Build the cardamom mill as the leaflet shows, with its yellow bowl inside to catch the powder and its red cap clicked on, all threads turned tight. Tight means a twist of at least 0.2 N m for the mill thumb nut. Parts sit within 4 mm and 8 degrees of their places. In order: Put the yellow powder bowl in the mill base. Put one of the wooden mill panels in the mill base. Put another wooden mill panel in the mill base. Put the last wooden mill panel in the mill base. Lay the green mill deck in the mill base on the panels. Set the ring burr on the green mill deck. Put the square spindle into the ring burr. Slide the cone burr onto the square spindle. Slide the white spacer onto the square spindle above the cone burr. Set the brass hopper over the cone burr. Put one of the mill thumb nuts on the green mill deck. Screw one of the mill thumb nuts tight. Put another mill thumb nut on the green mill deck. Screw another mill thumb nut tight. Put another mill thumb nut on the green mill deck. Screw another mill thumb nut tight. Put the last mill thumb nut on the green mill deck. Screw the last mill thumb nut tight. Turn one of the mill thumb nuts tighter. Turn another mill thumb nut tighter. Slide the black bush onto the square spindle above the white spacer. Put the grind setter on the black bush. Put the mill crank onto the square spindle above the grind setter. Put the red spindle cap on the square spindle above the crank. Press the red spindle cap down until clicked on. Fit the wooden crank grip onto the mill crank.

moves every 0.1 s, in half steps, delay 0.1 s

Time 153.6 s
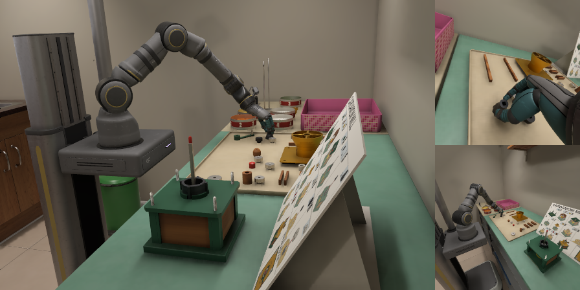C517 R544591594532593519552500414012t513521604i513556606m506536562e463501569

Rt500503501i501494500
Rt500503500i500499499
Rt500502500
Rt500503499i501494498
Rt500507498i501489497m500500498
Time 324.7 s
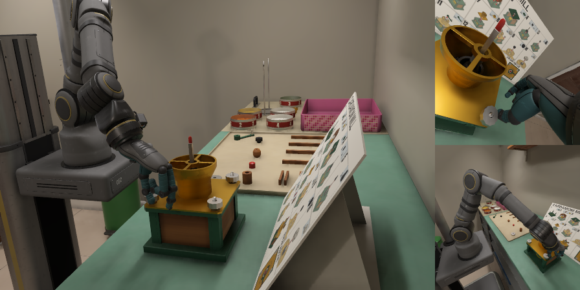C517 R469570407500600500580500440016t509522603i513565605m505537562e427485485

R492502529t501489501
R502500530t503491501
R513500527t505493501
R521500521t507497500
R527500509t506500500
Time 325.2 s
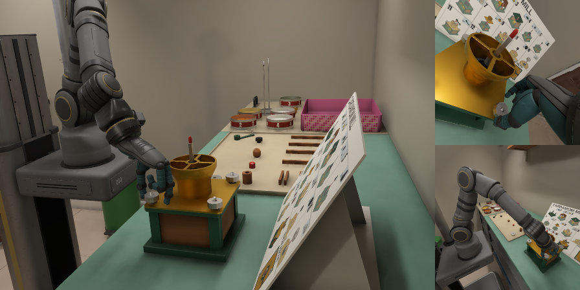C517 R469570413500600500580500440029t510509605i513565605m505537562e423482488

R529500499t504502500
R528500488t502504500
R521500479t500505500
R510500470t498506500
R499500467t497506500
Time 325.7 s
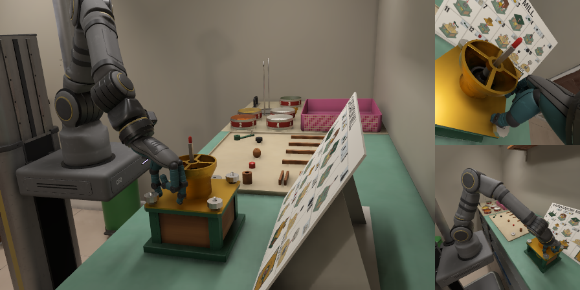C517 R474571411500600500580500440028t516510605i513565605m505537562e427484487

R485500470
R474500475t492504499
R465502488t491500500
R464502500t491495500
R470502515t494491501
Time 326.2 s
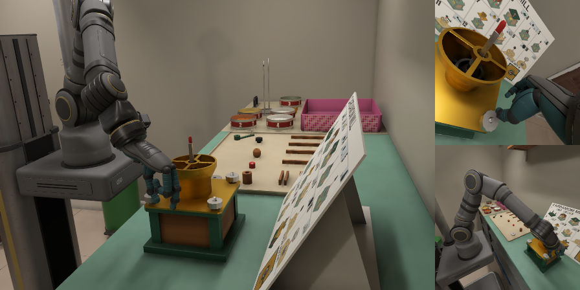C517 R471570406500600500580500440015t512523603i513565605m505537562e428485484

R479502524t497489501
R493500530t500489501
R504500530t502491501
R515500526t504495500
R521500519t505498500
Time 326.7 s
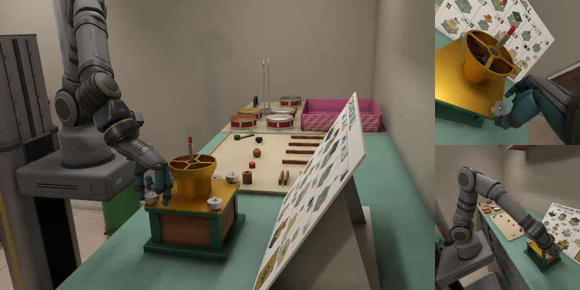C517 R468571411500600500580500440027t507511604i513565605m505537562e423482487

R527500509t505501500
R529500499t504502500
R527500487t503504500
R522500478t502505500
R512500470t500506500
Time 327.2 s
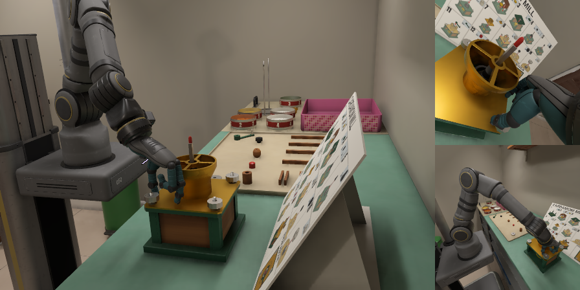C517 R473571413500600500580500440030t515508604i513565605m505537562e425483488

R501500466t498508500
R485500470t496507500
R471500474t493505500e503506492
R465502488t491501500
R464502500t491496500
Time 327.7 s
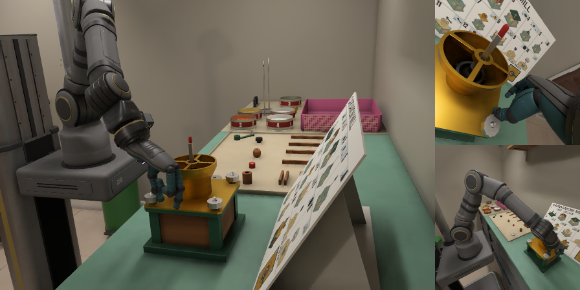C517 R472570407500600500580500440016t517522604i513565605m505537562e428485485

R470502515t493491500
R479502524t496489501
R490502530t499488501
R501502529t502490501
R506500521t504493501
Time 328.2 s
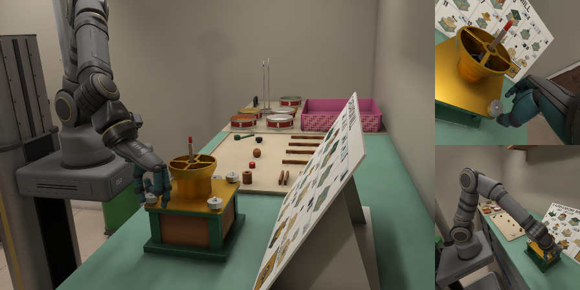C517 R467571409500600500580500440022t506516604i513565605m505537562e425483487

Rt506496500
Rt505499500
Rt504501500
Rt502504500
Rt500505500
R509500504t500505500
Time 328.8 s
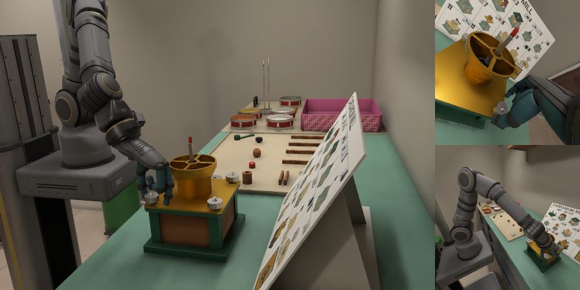C517 R468571412500600500580500440028t513510604i513565605m505537562e424483488

R519500511t500505500
R527500509t500506500
R530500501
R527500487t500507500
R524500477
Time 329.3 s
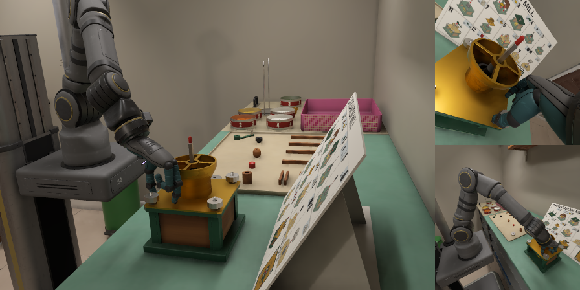C517 R472571414500600500580500440027t513511605i513565605m505537562e425483489

R513500469t499507499
R500500464
R484500468t496504499
R472500476t496501500
R466502490t495498500
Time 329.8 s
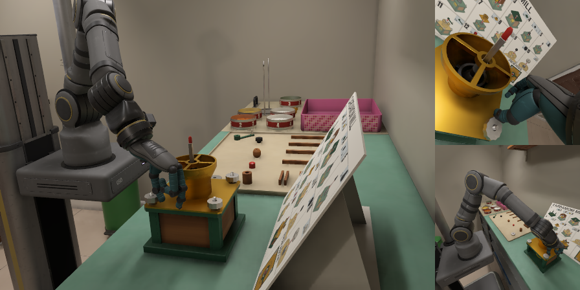C517 R474571408500600500580500440018t515521604i513565605m505537562e429485485

R465502502t495494501
R471502514t496491501
R478502522t499489501
R492502529t502488501
R501502529t504490501
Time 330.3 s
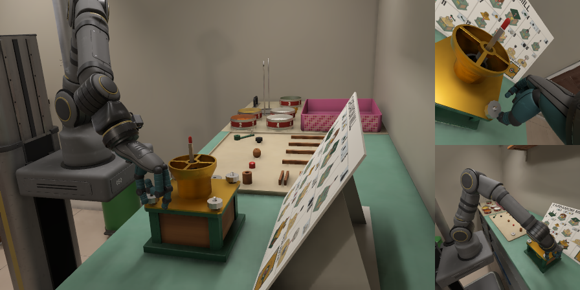C517 R467571409500600500580500440020t507518604i513565605m505537562e425484486

R506500521t506492501
Rt507497501
R501500502t505500500
Rt501504500
Rt499505500
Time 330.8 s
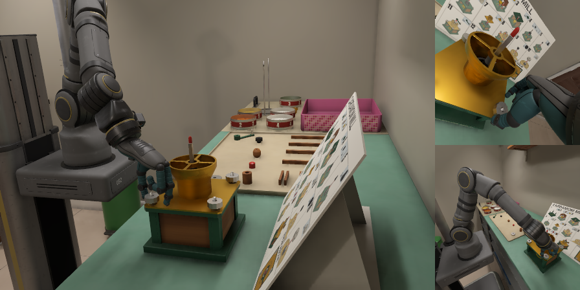C517 R468571412500600500580500440029t514509605i513565605m505537562e423483488

Rt499504500
Rt499504500
R505500502
R515500508t499504500
R523500511
R530500505t501506499
R530500494
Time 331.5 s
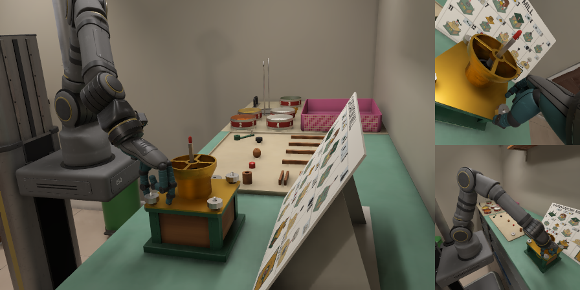C517 R469571413500600500580500440027t511511605i513565605m505537562e424482488

R529500481t502508499
R520500472
R507500465t499507499
R492500466
R479500472t495502500
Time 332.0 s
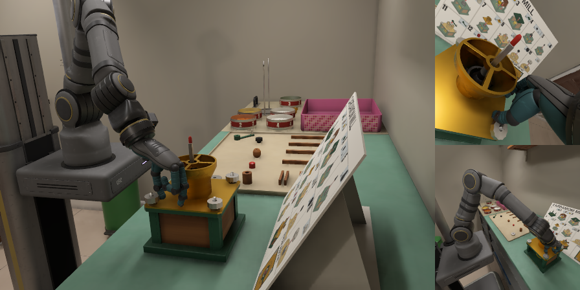C517 R475571410500600500580500440021t517517604i513565605m505537562e428485486

R470502484t494499500
R466502495t493496501
R467502496t493492501
R468502489t494487502
R475502495t498488501
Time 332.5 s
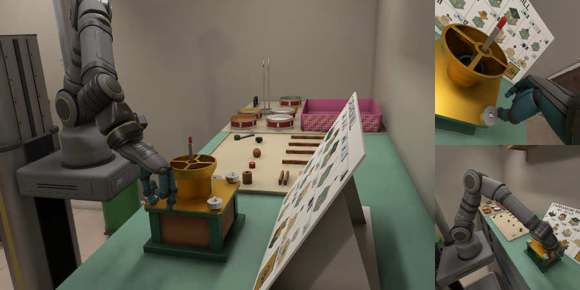C517 R469571406500600500580500440015t511523603i513565605m505537562e426485484

R476500514t501494501
R487500536504500507500t503499500
R500500545513500518500
R511502535516500523500
R509502518t501501500
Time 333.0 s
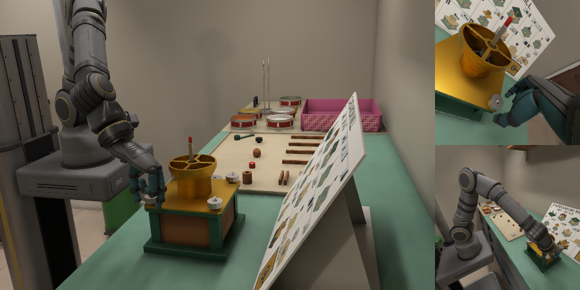C517 R465571410498600501580502440025t511513605i513565605m505537562e424483487

hold
hold
hold
Rt501503500i501497500
Rt501513498i501488498m500500499
Rt502523494i503477494m500500497
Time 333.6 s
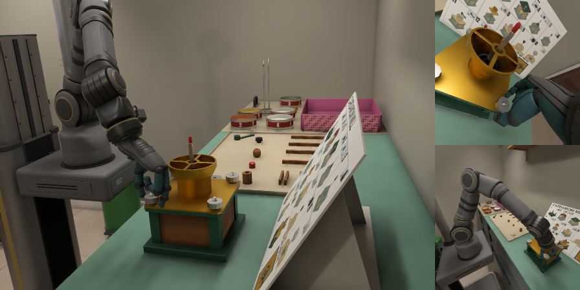C517 R466571413490599507580513441023t512515604i512565605m505537562e426484488

Rt502527492i503474492
Rt503526490i504477491m500500497
Rt505536481i506468482m500500497
hold
Rt505539480i507466481m500500497
